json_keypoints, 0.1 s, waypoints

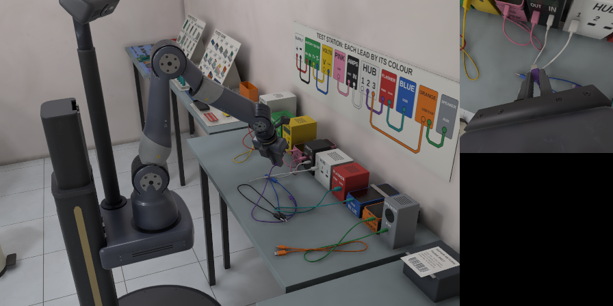R 497 11 883, 37 25 -89, 54 -84 0, 15. Base. Camera -89 -1303 1638, 27 85 -45, 95 -32 -4
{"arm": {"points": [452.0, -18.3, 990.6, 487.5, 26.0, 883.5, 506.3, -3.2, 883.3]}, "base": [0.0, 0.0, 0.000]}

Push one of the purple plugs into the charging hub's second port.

{"arm": {"points": [474.3, -36.9, 990.2, 525.8, -12.5, 884.1, 531.0, -32.1, 884.0]}}
